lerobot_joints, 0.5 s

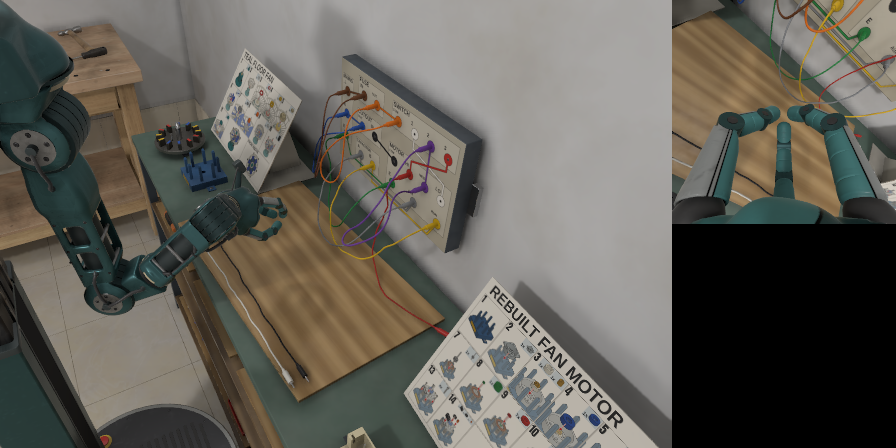R joints 24 -3 137 67 -105 67, 451 22 1036, 78 21 -59, 26 -97 0, 12, tips 0 -14 153, 12 7 153, -12 7 153. Torso joints 724. Base. Camera 121 -834 1766, 38 67 -63, 88 -48 2
{"j1.pos": 24.2, "j2.pos": -2.9, "j3.pos": 137.1, "j4.pos": 67.0, "j5.pos": -105.3, "j6.pos": 67.2, "grip.pos": 8, "thumb_x.pos": 0.0, "thumb_y.pos": -14.3, "thumb_z.pos": 152.5, "index_x.pos": 11.9, "index_y.pos": 6.8, "index_z.pos": 152.8, "middle_x.pos": -12.4, "middle_y.pos": 7.2, "middle_z.pos": 152.6, "t1.pos": 724.0, "forward.pos": 0.0, "left.pos": 0.0, "turn_left.pos": 0.0}

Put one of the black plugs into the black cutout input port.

{"j1.pos": 7.6, "j2.pos": 2.5, "j3.pos": 140.0, "j4.pos": 60.2, "j5.pos": -112.0, "j6.pos": 97.8, "grip.pos": 8, "thumb_x.pos": 0.0, "thumb_y.pos": -14.5, "thumb_z.pos": 152.9, "index_x.pos": 11.5, "index_y.pos": 7.2, "index_z.pos": 152.9, "middle_x.pos": -12.6, "middle_y.pos": 7.0, "middle_z.pos": 152.6, "t1.pos": 724.0, "forward.pos": 0.2, "left.pos": 0.0, "turn_left.pos": 0.0}
